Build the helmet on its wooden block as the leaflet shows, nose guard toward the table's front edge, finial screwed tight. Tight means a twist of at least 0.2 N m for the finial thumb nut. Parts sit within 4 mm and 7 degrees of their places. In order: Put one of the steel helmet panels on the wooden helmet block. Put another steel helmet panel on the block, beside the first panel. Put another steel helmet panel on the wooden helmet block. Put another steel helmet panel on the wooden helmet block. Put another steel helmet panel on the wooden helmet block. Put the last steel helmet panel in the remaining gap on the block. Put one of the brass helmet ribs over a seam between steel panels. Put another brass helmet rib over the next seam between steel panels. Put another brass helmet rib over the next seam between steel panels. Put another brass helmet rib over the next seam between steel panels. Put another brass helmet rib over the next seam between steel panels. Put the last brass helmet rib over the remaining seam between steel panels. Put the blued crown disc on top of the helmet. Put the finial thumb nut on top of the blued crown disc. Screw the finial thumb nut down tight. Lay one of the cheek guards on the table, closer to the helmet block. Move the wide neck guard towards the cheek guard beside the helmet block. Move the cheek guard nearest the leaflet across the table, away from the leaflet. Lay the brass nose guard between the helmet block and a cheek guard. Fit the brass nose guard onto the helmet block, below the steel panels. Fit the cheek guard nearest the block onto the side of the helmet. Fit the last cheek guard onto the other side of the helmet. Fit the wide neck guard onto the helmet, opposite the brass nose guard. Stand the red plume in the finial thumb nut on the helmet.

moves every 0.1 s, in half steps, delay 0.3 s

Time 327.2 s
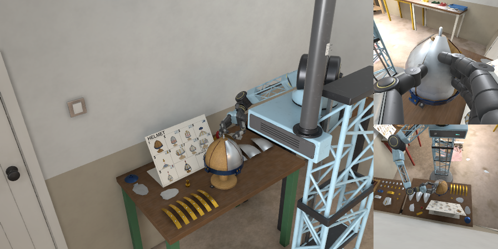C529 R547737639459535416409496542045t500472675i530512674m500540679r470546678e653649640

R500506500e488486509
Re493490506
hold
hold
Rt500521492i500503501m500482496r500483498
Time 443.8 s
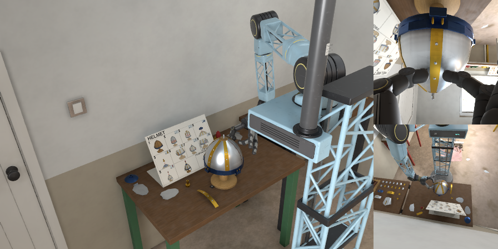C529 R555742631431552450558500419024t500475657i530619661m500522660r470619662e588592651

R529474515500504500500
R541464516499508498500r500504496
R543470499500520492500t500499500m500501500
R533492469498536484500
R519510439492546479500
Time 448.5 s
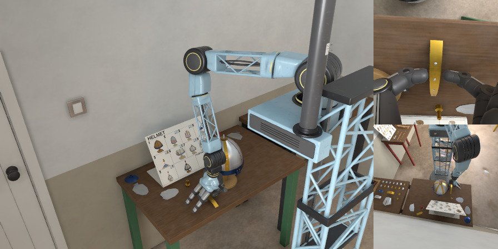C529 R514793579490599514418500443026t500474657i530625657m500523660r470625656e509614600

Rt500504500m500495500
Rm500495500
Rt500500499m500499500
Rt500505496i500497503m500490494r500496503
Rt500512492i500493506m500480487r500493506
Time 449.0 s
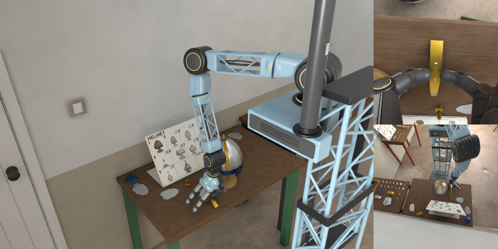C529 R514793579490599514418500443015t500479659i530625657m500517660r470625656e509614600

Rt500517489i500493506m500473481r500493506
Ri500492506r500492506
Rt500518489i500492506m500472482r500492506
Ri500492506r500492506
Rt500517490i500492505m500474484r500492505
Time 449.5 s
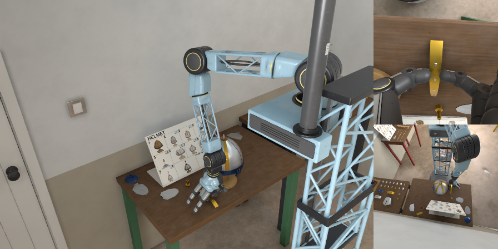C529 R514793579490599514418500443014t500479658i530618662m500517660r470619662e509614600

Ri500492505m500475484r500492505
R498500499t500515491i500492505m500477486r500492505
R490496494i500492505r500492505
R480492487t500514491m500478487r500492504
R470492479i500497502m500479487r500493503e483488475
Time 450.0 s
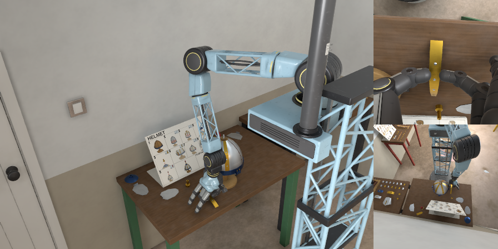C529 R514793579490599514418500443014t500479659i530606671m500516660r470607670e509614600

R464496474t500514492m500479488r500495502e478492471
R470502479m500480488r500496502
R478508487i500501499
R490508494
hold
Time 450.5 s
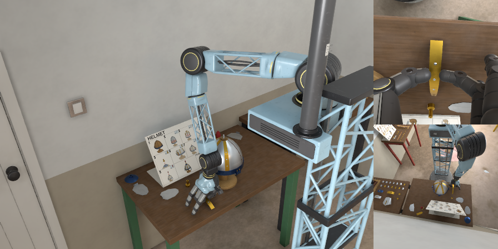C529 R508792574490599514418500443014t500479659i530600675m500516660r470596675e505612595

Rt500513492i500498500
hold
Rt500510494i500498501m500484491
Rt500504498i500501500m500494497
Rt500499500i500502499m500501500
hold
Rt500498500m500501500
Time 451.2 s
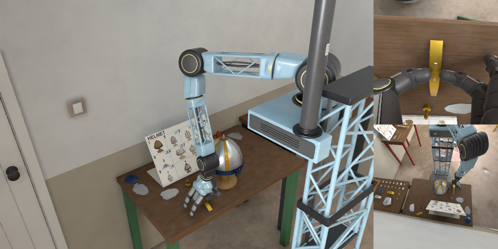C529 R506793573490599514418500443014t500479659i530599674m500516661r470594677e503613591

Ri500501500m500502500
Rt500496500i500511494m500505500r500515492
Rt500496500i500518489m500506500r500520489
Ri500516489r500524485
Rt500498499i500512491r500516489
Rr500511491
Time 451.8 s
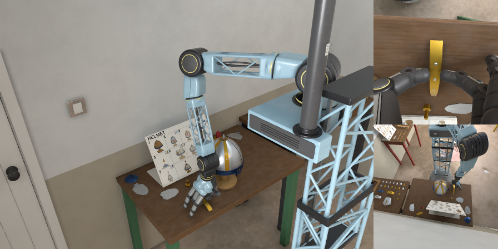C529 R506793573490599514418500443018t500477659i530603673m500519661r470597676e504613592

Rr500506495
R500496500i500505496m500500499
R499482502496500499500i500504496r500502498
R496468507491500498500t500501500
R485462521480502495500
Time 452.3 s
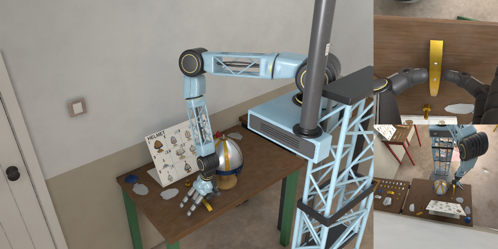C529 R506793573490599514418500443026t500474657i530620661m500523661r470622659e504613592

R477466529470502489500r500504497
R473474538475500482500
R478482533484496479500r500503497
R486490518
R494494508498500494500
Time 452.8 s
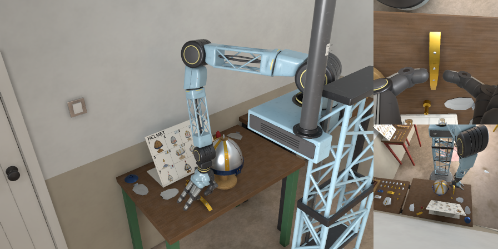C529 R503787576494600502417496444025t500475657i530624657m500523660r470622660e507604597

hold
R501500502499500498500
hold
hold
R500514500
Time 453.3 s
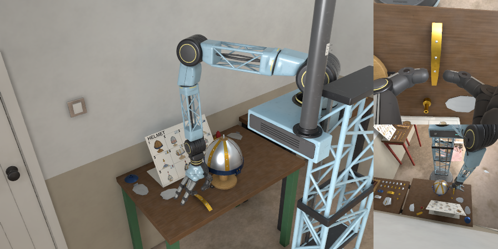C529 R500784581503600495418500443025t500475657i530624657m500523660r470625657e502599588

R500528500
R498534499
R498530501
R500524500
R502520499
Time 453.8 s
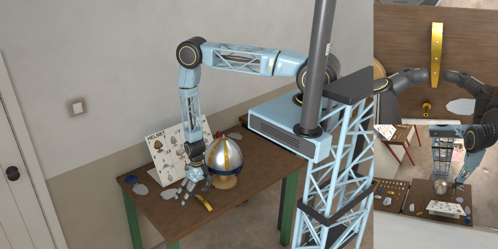C529 R500787581504600495418500443025t500475657i530624657m500523660r470625657e501602587

R500512500
R500506500
hold
Rt500501500m500499500
Rt500505500m500495500
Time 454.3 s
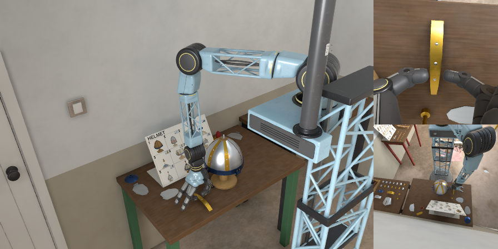C529 R500793581504600495418501443025t500475657i530624657m500523660r470625657e501608587

hold
Rm500495500
Rt500503500m500495500
Rt500503500m500496500
Rt500503500m500497500
Rt500501499m500496498r500499501
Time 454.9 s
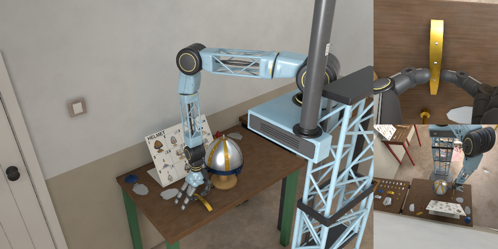C529 R500793581504600495418500443016t500479657i530624657m500518660r470625657e501608587

Rt500508495i500495505m500485491r500494505
Rt500513491i500493506m500476485r500493506
Rt500514491i500493506m500476485r500492506
Rt500515491i500492506r500492506
Rt500514492i500492506m500477487r500492506
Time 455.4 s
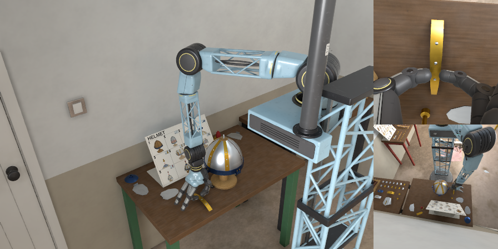C529 R500793581504600495418500443013t500480658i530623659m500516660r470622659e501608587

Rt500513492i500492506m500479487r500492505
Rt500512493i500492505m500480489r500492505
R500498500t500511494i500492505m500482490r500492505
R500488500t500510494i500492505m500483491r500492505
R502474499i500492504m500484491r500492505
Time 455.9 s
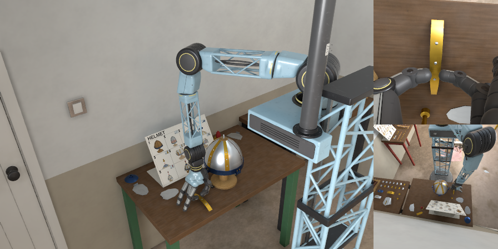C529 R500793581504600495418500443012t500480658i530611668m500516660r470610668e501608587

R505454495502498501500t500509495m500486492r500492504
R513442486507494502500
R532434473518486506500t500508495i500496502m500487493
R553436459528476511500i500496502m500488493r500497501
R568440461526472522500e507468504
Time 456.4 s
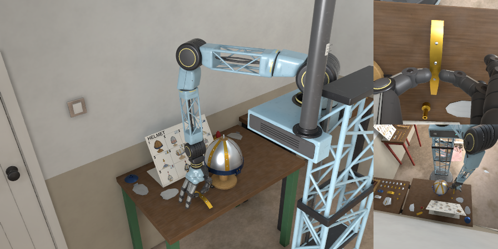C529 R500786580503600496419500442012t500480658i530599674m500515661r470598675e501603587

R573446472518472528500e528488551
R575450487509476533500
R573454493503480534500i500499500
R573456495499482535500
R574456505497484536500
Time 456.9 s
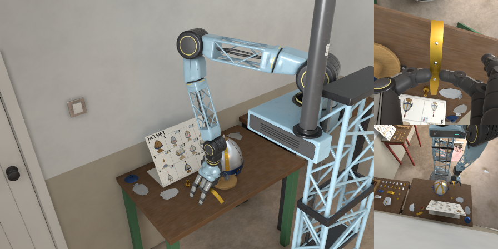C529 R514771573486598513432500427012t500480658i530595676m500515661r470594676e503592588

R578456515497488536500
R581454524498490540500e610556618
R583448534501490545500e624562618
R583444547504494548500e634568610
R576442561512498546500e629564590
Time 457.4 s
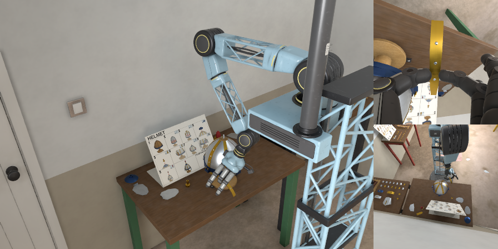C529 R532759574456589509446481418012t500480658i530594676m500515661r470594676e521599614

R568446571520504544500e621560574
R557454584526508537500e605550555
R551460590530508529500e590534543
R539470593531508523500
R529474587527506518500
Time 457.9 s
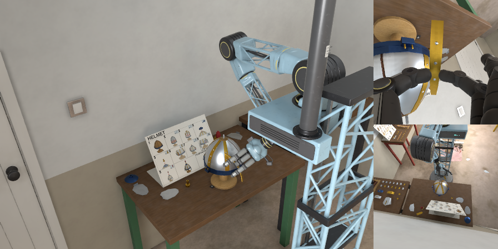C529 R550743588426566515457472414012t500480658i530594676m500515660r470594676e551612638

R518482570520504513500e567490528
R513488548514504507500e574488528
R507494527507504504500e552492517
Re518498506
hold
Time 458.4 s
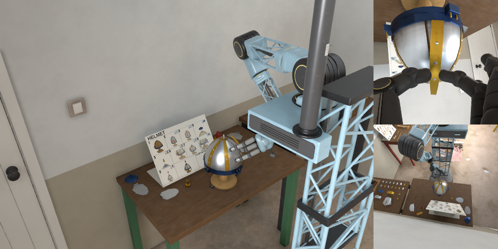C529 R558736608418549531457483411012t500480658i530594676m500515661r470594676e569614646

R500500500
hold
hold
R494502502499498498500
R491506506499496498500
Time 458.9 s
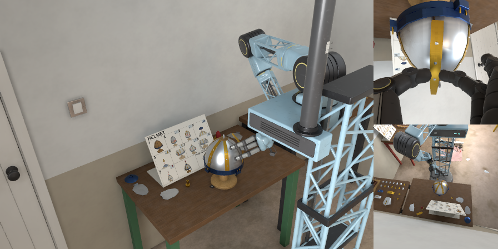C529 R559736611418547533456485412012t500480658i530594676m500516661r470594676e575613649

R492508508499496498500
R496508507499498498500
R498506507499498498500
R500506506
R502506506
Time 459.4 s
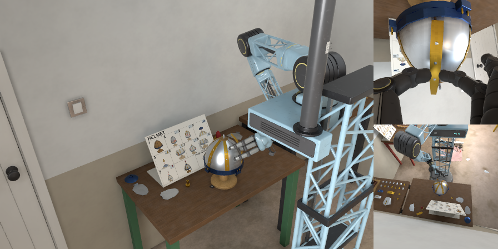C529 R557737612418548531457485411012t500480658i530594676m500516661r470594676e574612648

R503506503
R502506499501500498500
R499506498503500497500
R499504496
hold
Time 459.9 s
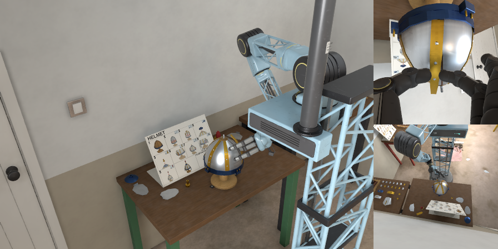C529 R558738613418549530458485410012t500480658i530594676m500516661r470594676e573612648

hold
hold
hold
R497500495507500496500
R495502489513500495500
R494506485515500494500
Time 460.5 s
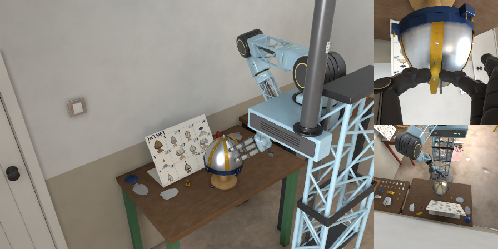C529 R557739613419549531458487410012t500480658i530594676m500516661r470594676e573613648

R495508487515500494500
R496510491513500495500
R494510493507500496500
R497510495503500497500
hold
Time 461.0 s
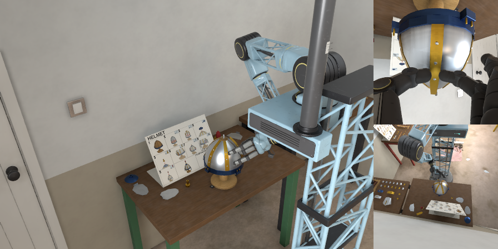C529 R556740610421550536458497409012t500480658i530594676m500516661r470594676e570616647

hold
hold
Rt500504498m500493497
Rt500499500m500499500
Rm500501500
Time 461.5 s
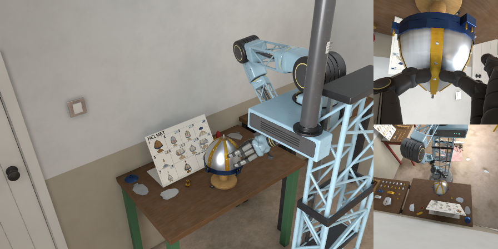C529 R556742610422550538458502409012t500480658i530594676m500515661r470594676e568619646

Rt500499500
Rt500498500m500502500
Rt500497500i500510495m500504500r500510495
Rt500495500i500517491m500506500r500517491
Rt500497500i500517491r500517491
Ri500516489r500516489
Ri500514489r500514489
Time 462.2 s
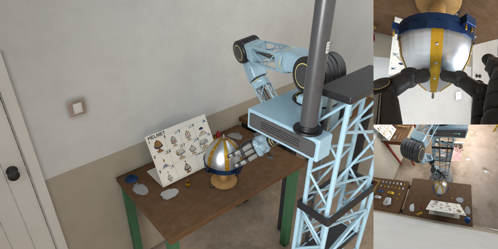C529 R556742610422550538458502409017t500478658i530599674m500518661r470599674e569619646

Ri500511491r500512491
hold
R505496497i500504497
R516486492
R524470490
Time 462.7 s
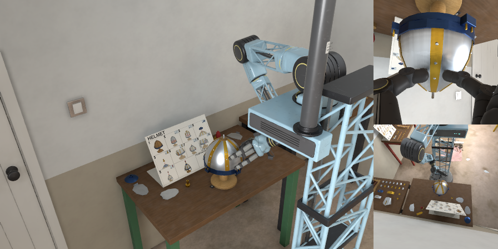C529 R556742610422550538458502409024t500475658i530622659m500522661r470623658e569619646

R525450493501498498500m500500499r500501499e539458515
R498442507501496496500t500498499m500502499e536418518
R458444530500494492500t500498500e497384497
R424448541499492490500m500502500e448362474
R406448543499492488500t500499500r500502498
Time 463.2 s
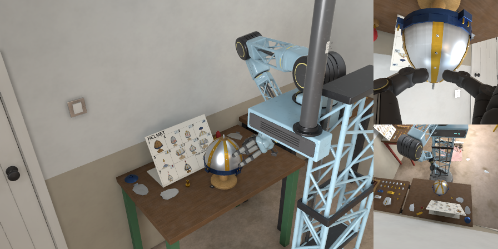C529 R560735608423551537458503409024t500475658i530625657m500522660r470624658e572615647

R406448537499494488500
R405446533499496488500
R401448526498498486500
R394450522498498484500
R393454518497500482500
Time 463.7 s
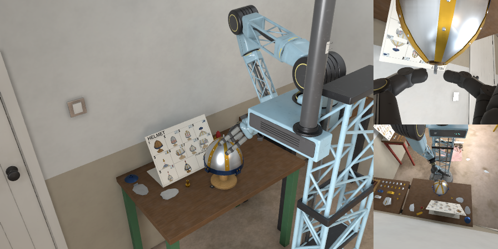C529 R540722618425558533464506407027t500473658i530625657m500524660r470623659e562583641

R392458516495502483500
R391462512495502481500
R387466511494502479500e463412404
R387468511496504478500e465424406
R387470509494506479500e464438408
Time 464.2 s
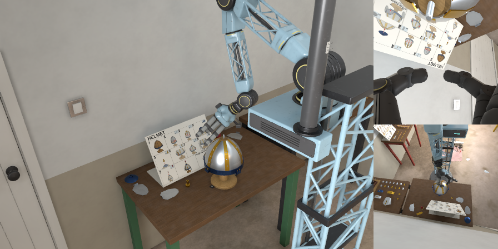C529 R513710623434568531465508407027t500473658i530625657m500524660r470623659e547552619

R386472507494508477500e462452411
R384472508494508477500e461464413
R384474508492506477500e456478419
R384474508492506477500e453490423
R385476510492506477500
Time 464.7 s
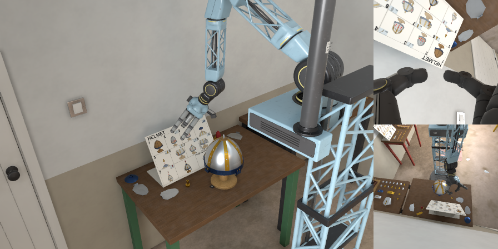C529 R484703626449581530463511408027t500473658i530625657m500524660r470623659e537534597

R384480508490506478500
R385484510491506480500
R385488511491504482500
R385490511492504484500
R386496513490504486500
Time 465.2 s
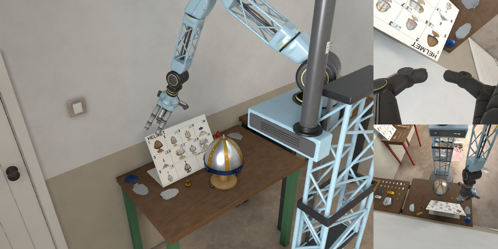C529 R455697628466591525460510409028t500473658i530625657m500524660r470623659e526533579

R386502513489504488500
R392506514489502490500
R396510513490502492500
R404514511490502494500
R410518511489502497500
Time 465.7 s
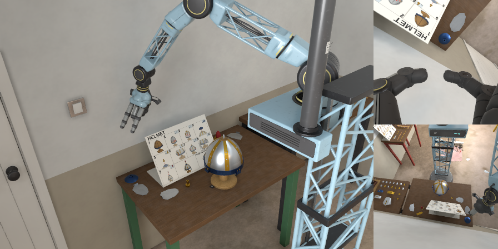C529 R425696631480596517458507409028t500473658i530625657m500524660r470623659e512548575

R428516511492500500500
R451514509494500502500
R474506505
R490502503
hold
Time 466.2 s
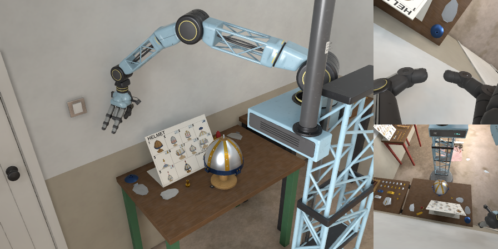C529 R403700633485598509458501409028t500473658i530625657m500524660r470623659e503573580

R501502502498500501500
hold
hold
hold
R501502498e496502491
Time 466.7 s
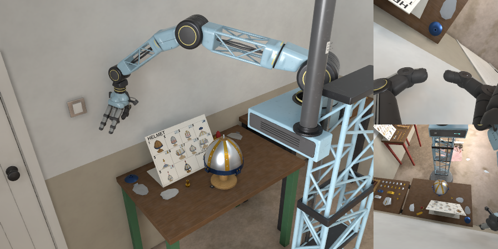C529 R401701634484599507458500409028t500473658i530625657m500524660r470623659e502578581

R502508499e496508491
R500518500e498516494
R500526500e500526500
R502534499e500534500
R502542499e500540500
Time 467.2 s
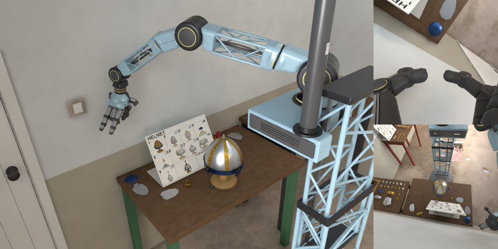C529 R401702634484599507458500409028t500473658i530625657m500524660r470623659e502579581

R500546500e500544500
R500550500e498548501
R501544502e500544500
R501542502e500542500
R500538500e502540501
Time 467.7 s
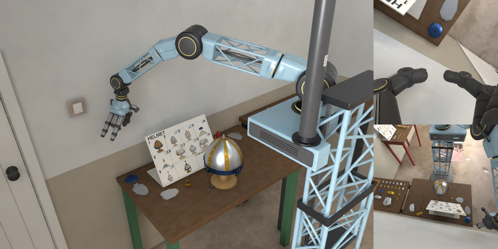C529 R401713634484599507458500409028t500473658i530625657m500524660r470623659e502588581

R500542500e500542500
R500536500e500536500
R502536499e500536500
R500538500e499540498
R502542499e500542500
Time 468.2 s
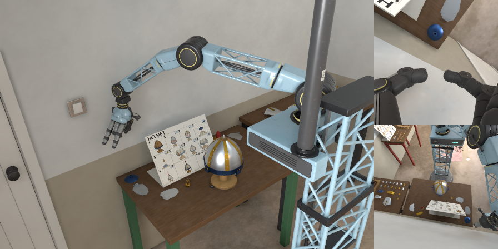C529 R401724634484599507458500409028t500473658i530625657m500524660r470623659e502600581

R500542500e500540500
R501536502e502538501
R500540500e499542498
R500542500e500542500
R500540500e500538500
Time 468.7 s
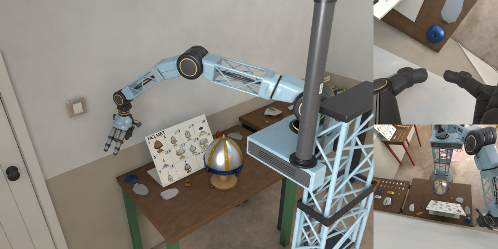C529 R401734634484599507458500409028t500473658i530625657m500524660r470623659e502610581

R501532502e502532499
R502530499e502532499
R502538499e502538499
R500542500e500542500
R500540500e500540500
